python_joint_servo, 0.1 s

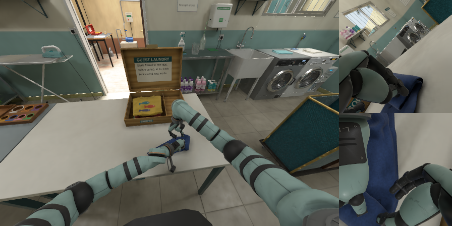R joints 53 22 -34 76 89 -123 16, 508 -133 868, -20 -49 -85, 32 79 -53, 35, tips 13 16 105, 18 64 105, 3 63 105. L joints 44 14 -63 84 15 -29 42, 458 -149 828, 29 -41 -87, -49 71 -50, 0, tips 11 -45 101, 17 -33 102, 3 -42 105. Torso joints 276. Base. Head -9 37. Camera 128 -13 1410, 73 -12 -68, -15 -99 1
right.servo_j([0.923, 0.387, -0.586, 1.330, 1.562, -2.147, 0.276])
right.gripper.move(0.035)
right.move_thumb(0.013, 0.016, 0.105)
right.move_index(0.018, 0.064, 0.105)
right.move_middle(0.003, 0.063, 0.105)
left.servo_j([0.761, 0.238, -1.101, 1.462, 0.270, -0.499, 0.725])
left.gripper.move(0.000)
left.move_thumb(0.011, -0.045, 0.101)
left.move_index(0.017, -0.033, 0.102)
left.move_middle(0.003, -0.042, 0.105)
torso.move(0.276)
base.move(0.000, 0.000, 0.000)
head.move(-0.151, 0.650)

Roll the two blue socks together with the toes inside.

right.servo_j([0.836, 0.434, -0.478, 1.454, 1.568, -2.067, 0.194])
right.gripper.move(0.039)
right.move_thumb(0.013, 0.013, 0.105)
right.move_index(0.018, 0.065, 0.105)
right.move_middle(0.003, 0.065, 0.105)
left.servo_j([0.762, 0.239, -1.100, 1.466, 0.272, -0.502, 0.726])
left.move_thumb(0.019, -0.073, 0.079)
left.move_index(0.014, -0.014, 0.088)
left.move_middle(0.004, -0.029, 0.096)
torso.move(0.275)
head.move(-0.153, 0.650)
